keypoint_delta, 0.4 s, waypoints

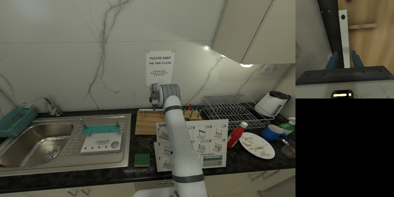R 60 690 778, 0 99 13, 0 13 -99, 40. Base. Camera 1634, 0 61 80, 100 0 0

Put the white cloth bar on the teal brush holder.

R487532500 B500500500
